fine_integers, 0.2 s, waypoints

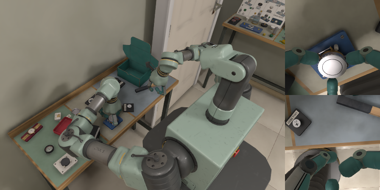R 424 -193 128, 30 3 -95, -47 -86 -17, 9, tips 0 0 147, 17 9 109, -17 9 108. L 480 39 28, 0 -1 -100, 7 -100 1, 46, tips 0 31 133, 27 -15 132, -27 -16 132. Base. Camera -68 442 918, 46 -52 -72, -71 -70 5
42351,-19258,12849,-29055,7747,-4359,944,0,-13,14693,1684,913,10851,-1653,913,10841,47986,3898,2836,31334,1096,21,4583,0,3082,13292,2714,-1523,13242,-2659,-1553,13243,0,0,0

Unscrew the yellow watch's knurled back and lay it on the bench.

42362,-19275,12838,-29049,7748,-4362,929,0,-22,14714,1695,915,10843,-1664,914,10833,47957,4008,2996,31431,1081,-19,3779,0,2782,13292,2314,-1323,13242,-2259,-1254,13243,-2,-1,0
